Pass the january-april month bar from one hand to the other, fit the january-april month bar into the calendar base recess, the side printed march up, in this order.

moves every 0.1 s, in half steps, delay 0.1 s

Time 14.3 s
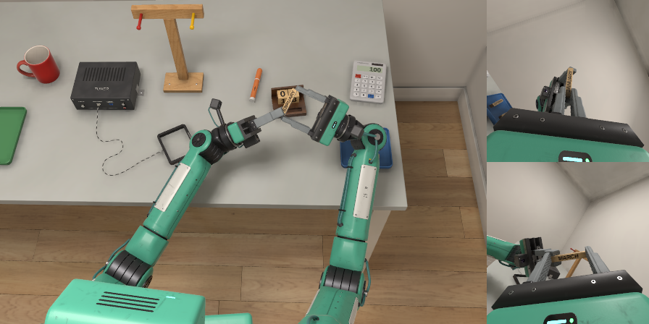C559 R516753440412459525547436561069e543808342 L513757438589459518478425437011e416798350

hold
R497498499
L498496497
hold
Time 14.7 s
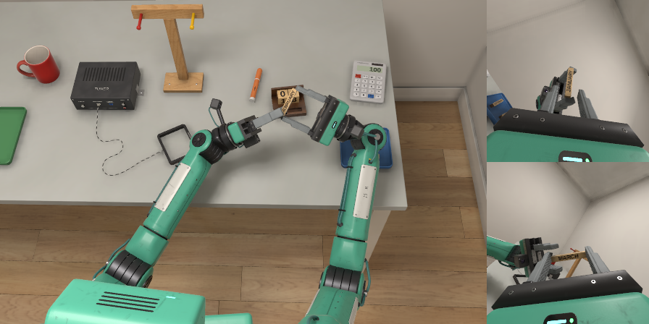C559 R516753441412459525547436561069e543808342 L513757438589459518478425437040e416798350

hold
R504502502495504499500 L477506493
R509506511489508497500 L454514486e463522490
R509510518481514495500 L429520475e443536479
R506512522473518493500 L411520465e432544469
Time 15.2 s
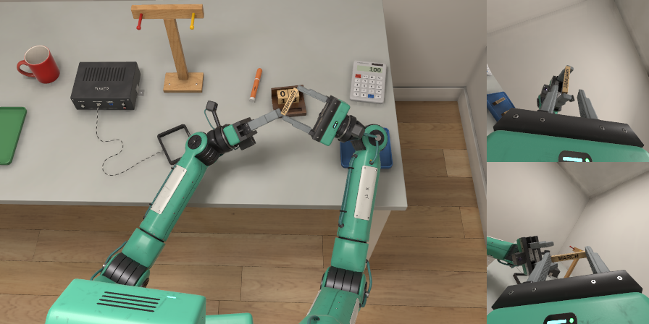C559 R517754443413462531549439563069e545809341 L507759437589459518478425437040e408803347

R506516525470520493500 L402516459e425546461
R505516527468520494500 L404510453e422540461
R503518528468520494500 L404506450
R502518527470522493500 L406504449
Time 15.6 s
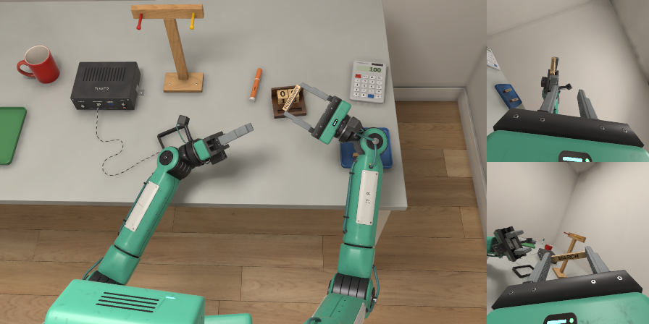C559 R519758449417475550555452568069e551809337 L487763428589459518479425437040e391812338

R501518525470522493500 L415502456
R501518525470520493500 L429502464
R504520526470520493500e526486501 L448502473
R501520525470522493500e524484504 L465502481
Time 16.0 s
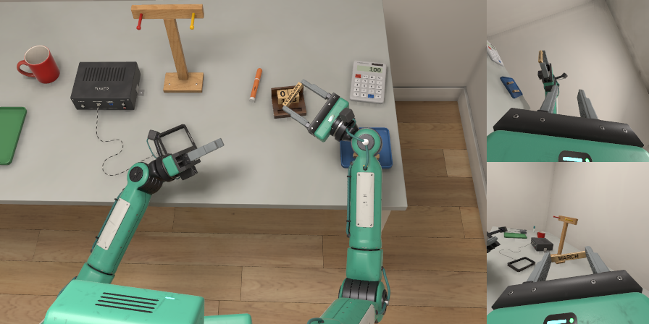C559 R519762454424490564562463569069e556808335 L471764420589459518479425437040e381816332

R500520523470522493500e526482508 L482500490
R500518523470520493500e523478514 L492500495
R500520523468520494500e516478518
R502520522468520494500e509478523
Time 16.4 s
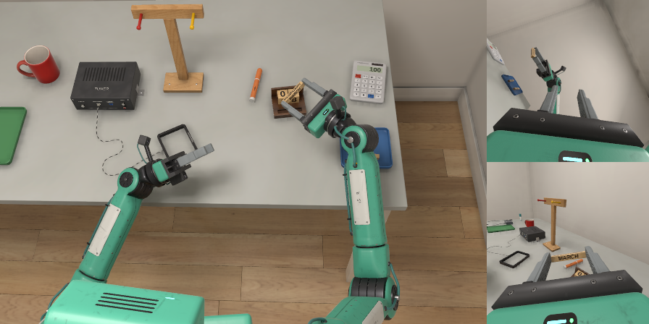C559 R519767460434510575571475566069e561804336 L467764418589459518478425437040e377817329

R501520521470522493500
R499520522469522491500
R499520522467520492500
R501520521468520494500
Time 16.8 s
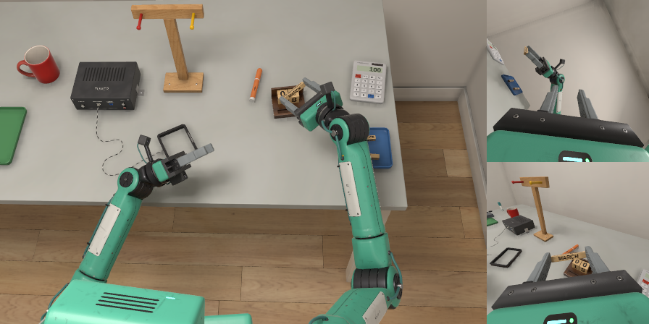C559 R520772466449534579580487558069e562798343 L467764418589459518478425437040e377817329

R500522519470522493500
R499524517470522493500
R499522517470520493500
R499522517470520493500
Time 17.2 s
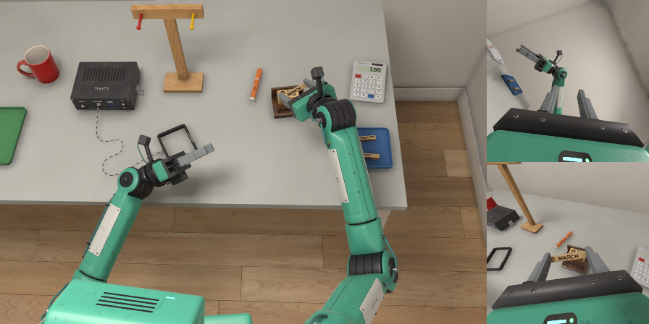C559 R520778470462554575588495547069e558793351 L467764418589459518478425437040e377817329

R499524517470520493500
R498526515468520494500
R499524514468520494500
R501524513470522493500
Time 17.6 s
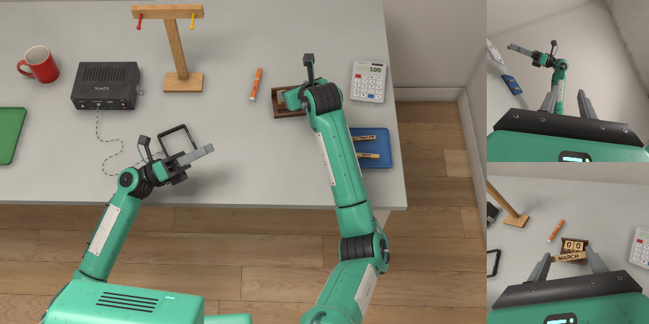C559 R520784474475572565594501535069e553786360 L467764418589459518478425437040e377817329

R498526513470520493500
R497528511470520493500e478450541
R498532508470520493500e487442541
R502532508470520493500e481444537
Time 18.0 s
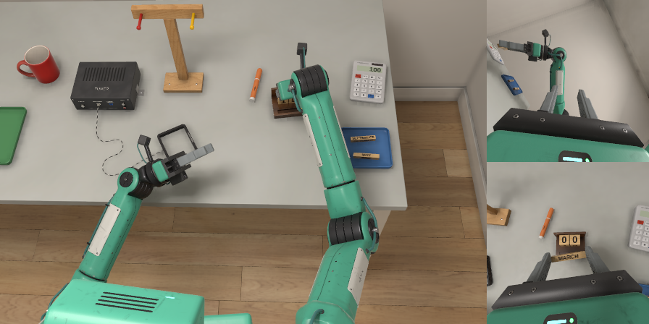C559 R519790478488586550598502520069e549777368 L467764418589459518478425437040e377817329

R500530504475518494500e471456534
R498526501481512495500e475466524
R498522501489506497500e488478514
R500518500e499490505
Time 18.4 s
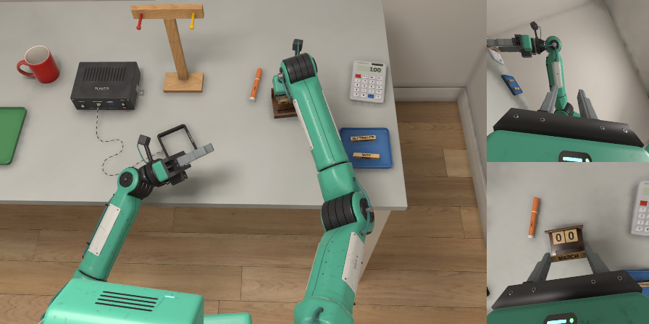C559 R519797479497594534600500509069e545770373 L467764418589459518478425437040e377817329

R502512499e500498500
Re498498501
hold
hold
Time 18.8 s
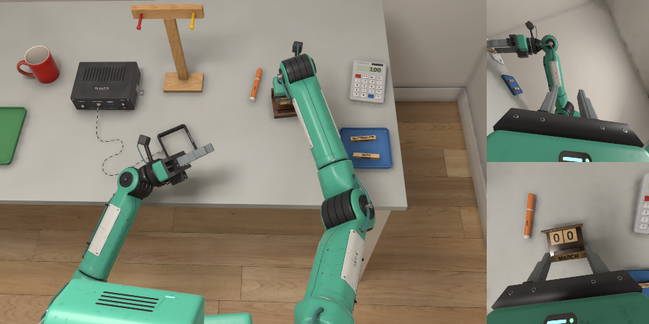C559 R519800479497594534600500508069e546770373 L467764418589459518478425437040e377817329

hold
R495508499
R490520499
R491532501
R494534501501500502500
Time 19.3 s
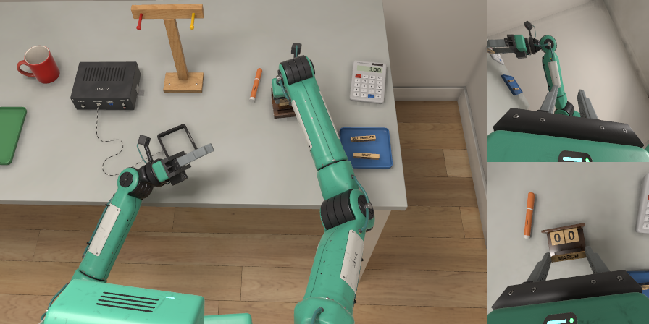C559 R518802479497594534600500508069e545770373 L467764418589459518478425437040e377817329

R496530500
R498522497
R498514497500500500500
R499508498
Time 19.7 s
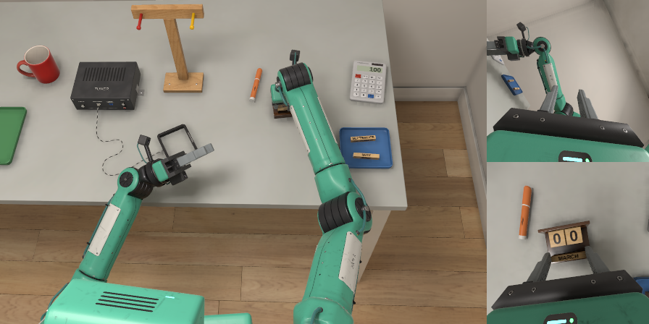C559 R518810480496594534600501508069e544773372 L467764418589459518478425437040e377817329

R499502498
hold
hold
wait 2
R501500497498500501500
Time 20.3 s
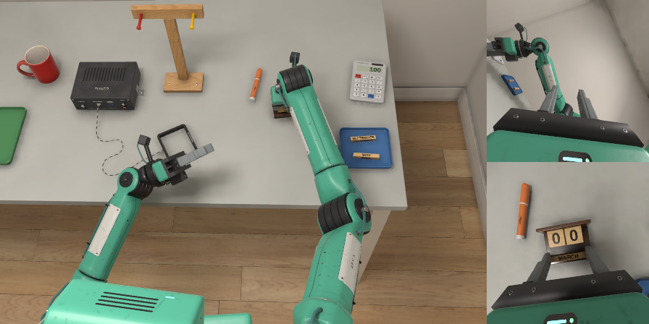C559 R518810480496594534600501508069e544773372 L467764418589459518478425437040e377817329

R501502497498498501500
R501504497498498501500
R501506497
R498506497
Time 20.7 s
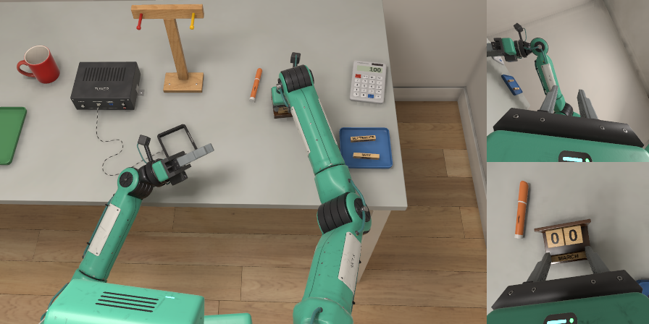C559 R518812480495594533600502509069e544773372 L467764418589459518478425437040e377817329

R498504497
hold
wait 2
R499498498500500500515
hold
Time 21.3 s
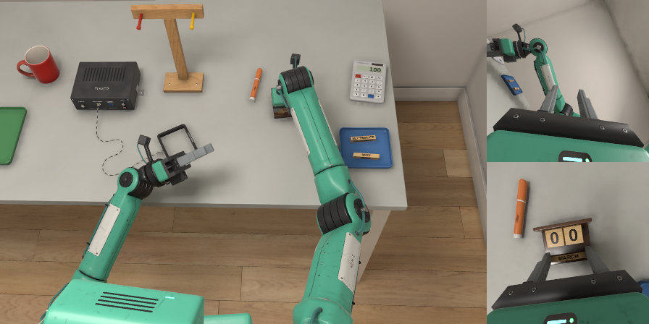C559 R518813480495594533600502509069e544773372 L467764418589459518478425437040e377817329

hold
hold
R501496497
R500482496
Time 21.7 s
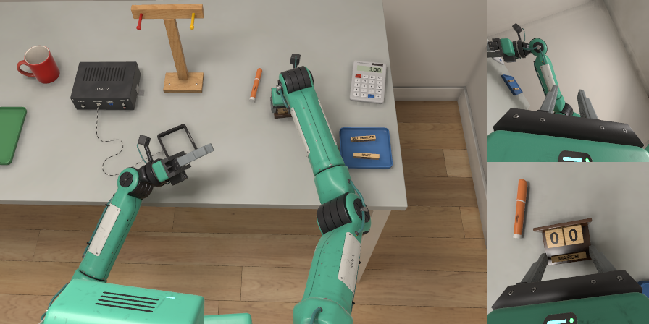C559 R518813480495594533600502509084e544773372 L467764418589459518478425437040e377817329

R499462491
R498436480
R499418468e520490498
R499410456e522494494
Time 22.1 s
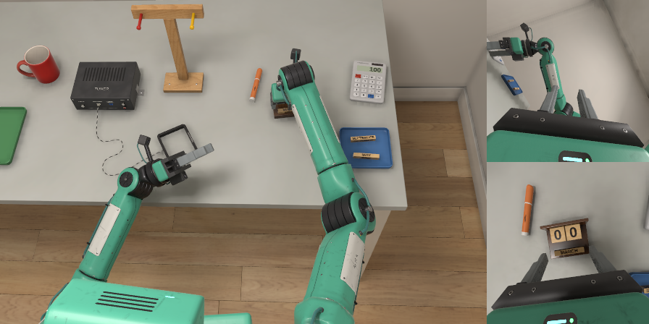C559 R518801476495594533600502509084e548772371 L467764418589459518478425437040e377817329

R498416450
R497432457
R498450471
R500472484
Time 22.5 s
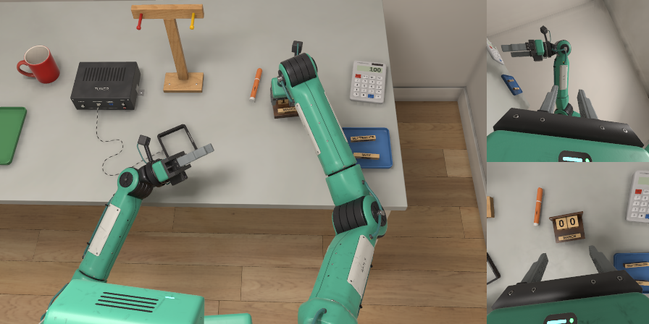C559 R518786468495594533600502509084e553770370 L467764418589459518478425437040e377817329

hold
R498498497
hold
hold
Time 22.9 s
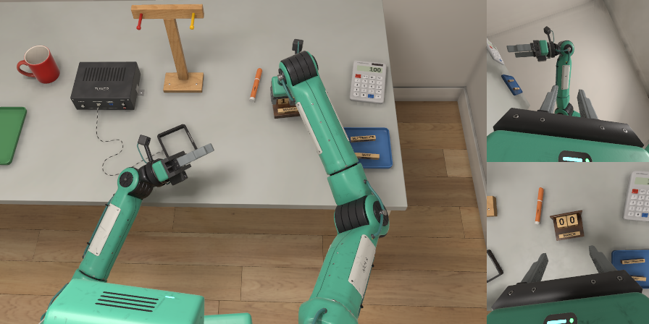C559 R518785467495594533600502509084e553770370 L467764418589459518478425437040e377817329

hold
hold
hold
hold
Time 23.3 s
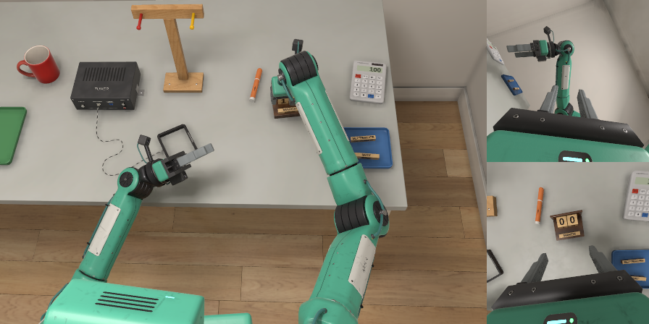C559 R518785467495594533600502509084e553770370 L467764418589459518478425437040e377817329

hold
hold
hold
hold
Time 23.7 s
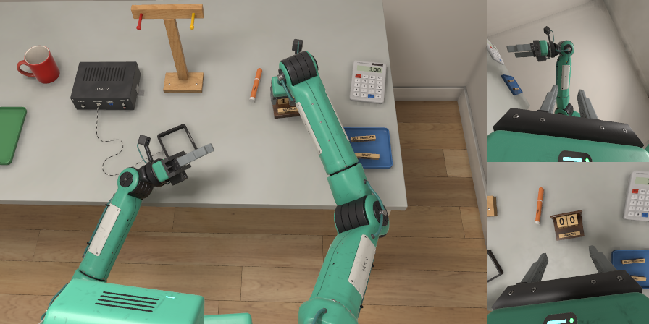C559 R518785467495594533600502509084e553770370 L467764418589459518478425437040e377817329

done
